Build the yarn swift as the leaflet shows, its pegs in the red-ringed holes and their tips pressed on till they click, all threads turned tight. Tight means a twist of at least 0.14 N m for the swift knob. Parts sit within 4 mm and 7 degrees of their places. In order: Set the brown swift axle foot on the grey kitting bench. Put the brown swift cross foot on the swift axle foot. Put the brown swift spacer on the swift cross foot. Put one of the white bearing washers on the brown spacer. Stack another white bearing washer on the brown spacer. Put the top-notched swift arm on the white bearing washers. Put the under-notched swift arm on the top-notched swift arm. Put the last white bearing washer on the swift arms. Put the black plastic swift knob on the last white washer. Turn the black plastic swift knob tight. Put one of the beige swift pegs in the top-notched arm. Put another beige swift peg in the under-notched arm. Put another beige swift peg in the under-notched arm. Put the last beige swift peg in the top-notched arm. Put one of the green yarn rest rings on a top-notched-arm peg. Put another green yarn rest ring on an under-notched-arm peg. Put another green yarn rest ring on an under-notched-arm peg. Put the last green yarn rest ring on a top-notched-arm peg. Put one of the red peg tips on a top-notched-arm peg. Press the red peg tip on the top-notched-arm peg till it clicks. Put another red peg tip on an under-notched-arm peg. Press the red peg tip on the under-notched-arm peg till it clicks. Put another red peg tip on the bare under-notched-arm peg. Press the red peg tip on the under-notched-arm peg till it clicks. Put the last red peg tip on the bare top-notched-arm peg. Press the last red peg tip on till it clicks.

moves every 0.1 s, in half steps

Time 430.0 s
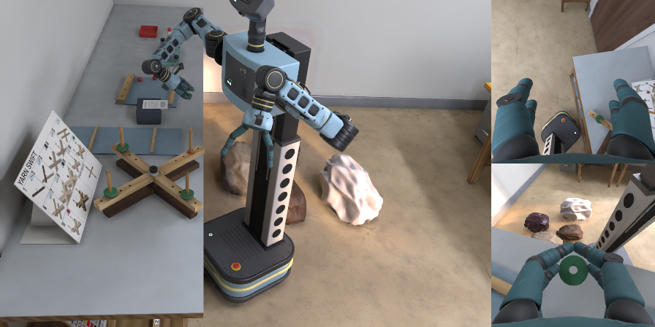C538 R454764720571565527535500406000t519494630i519507630m481530631r481471631e456694759 L516689504480588456402484513112t519566631i519434631m481434631r481566631e586688540

R572468394498544498500
R556460381500534498500
R538454371
R516448367498508498500
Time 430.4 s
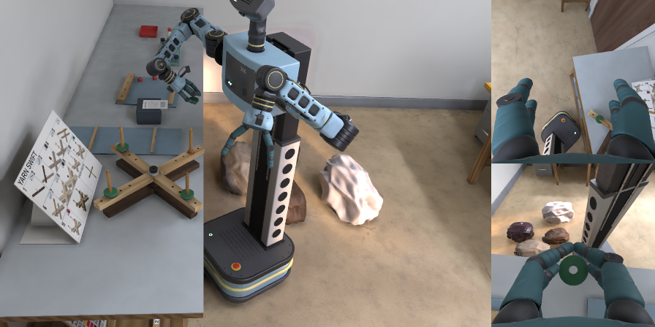C538 R462757700575565515519501402000t519494630i519507630m481530631r481471631e453694758 L517689504480588456402484513112t519566631i519434631m481434631r481566631e586688540

R500444365498496498500
R488440365498488498500
R480440365498482498500e377490380 Le498500500
R475440367498478500500
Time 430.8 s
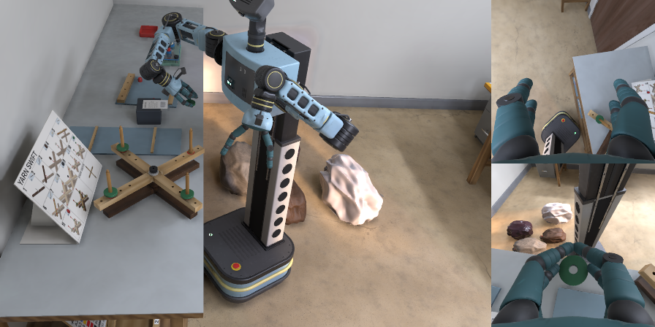C538 R459748678574564520526500404000t519494630i519507630m481530631r481471631e434695743 L516689504480588456402484513112t519566631i519434631m481434631r481566631e586688540

R473440368498476500500
R473438368500476500500
R475438367498476500500
R480440365498478500500e457466338
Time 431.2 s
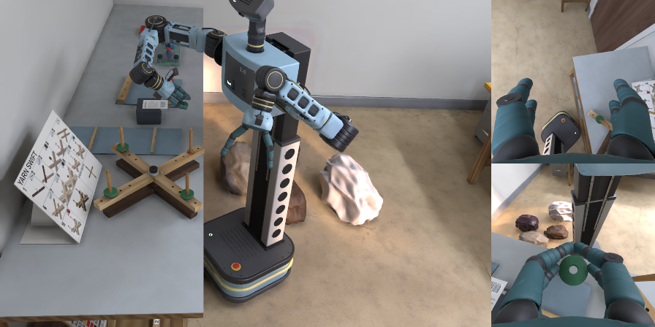C538 R454738657570565531540501408000t519494630i519507630m481530631r481471631e419690719 L516689504480588456402484513112t519566631i519434631m481434631r481566631e586688540

R488444365498482500500e476450344
R510454367498496500500e491450360
R538468371498512500500e501464380
R564484384498528500500
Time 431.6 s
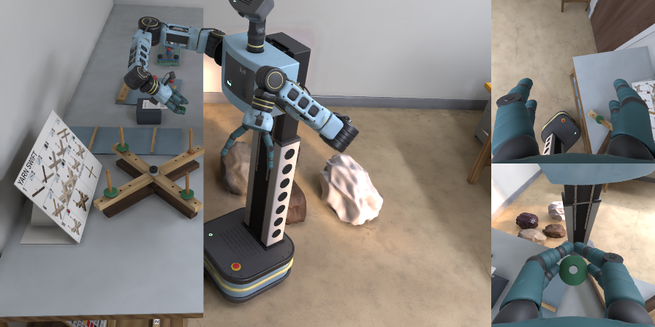C538 R456731635569564532542501409000t519494630i519507630m481530631r481471631e416683695 L517689504480588456402484513112t519566631i519434631m481434631r481566631e586688540

R579500401498538500500e507482442
R569518430498534500500e507484463
R548532454498526500500
R525530476
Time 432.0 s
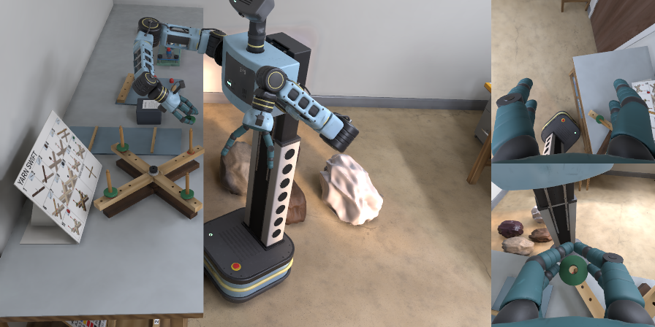C538 R466734623574564520526500403000t519494630i519507630m481530631r481471631e417681686 L517689504480588456402484513112t519566631i519434631m481434631r481566631e586688540

hold
hold
hold
Rt500503499
hold
